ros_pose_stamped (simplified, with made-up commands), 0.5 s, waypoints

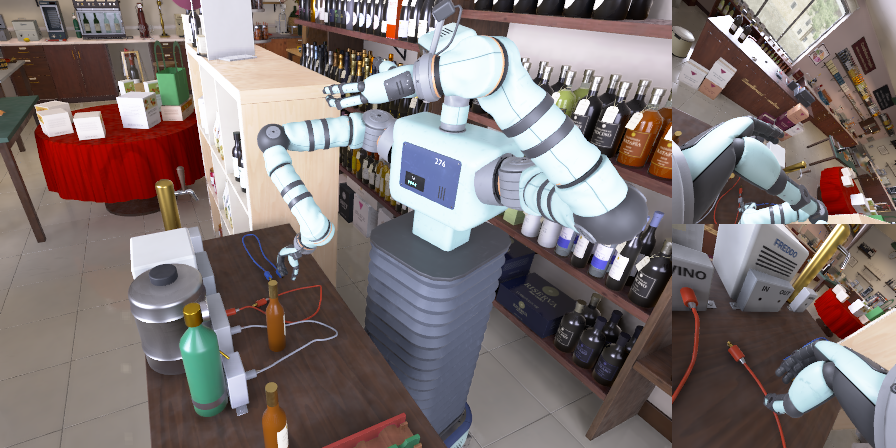R 373 -223 89, 9 7 -99, 19 -98 -5, 26, tips 13 20 104, 18 59 105, 3 58 105. L 427 94 698, -17 -99 -4, -90 14 42, 81, tips 13 10 103, 18 -89 104, 3 -89 105. Base. Camera 880 604 822, -55 -67 -50, -78 63 2
right_pose: {position: {x: 0.3729, y: -0.2227, z: 0.0887}, orientation: {x: -0.994, y: -0.094, z: -0.051, w: 0.031}}
right_gripper: {position: 0.0260}
right_thumb: {thumb_x: 0.0129, thumb_y: 0.0199, thumb_z: 0.1042}
right_index: {index_x: 0.0180, index_y: 0.0586, index_z: 0.1054}
right_middle: {middle_x: 0.0033, middle_y: 0.0584, middle_z: 0.1054}
left_pose: {position: {x: 0.4271, y: 0.0937, z: 0.6980}, orientation: {x: 0.572, y: -0.436, z: 0.323, w: 0.615}}
left_gripper: {position: 0.0806}
left_thumb: {thumb_x: 0.0127, thumb_y: 0.0103, thumb_z: 0.1033}
left_index: {index_x: 0.0178, index_y: -0.0890, index_z: 0.1043}
left_middle: {middle_x: 0.0034, middle_y: -0.0895, middle_z: 0.1053}
base: {forward: 0.0000, left: 0.0000, turn_left: 0.000}

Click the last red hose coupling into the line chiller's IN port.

right_pose: {position: {x: 0.4031, y: -0.2395, z: 0.0472}, orientation: {x: -0.985, y: 0.038, z: -0.159, w: -0.050}}
right_gripper: {position: 0.0263}
right_thumb: {thumb_x: 0.0122, thumb_y: 0.0191, thumb_z: 0.1046}
right_middle: {middle_x: 0.0031, middle_y: 0.0582, middle_z: 0.1048}
left_pose: {position: {x: 0.4269, y: 0.0941, z: 0.6976}, orientation: {x: 0.572, y: -0.436, z: 0.324, w: 0.614}}
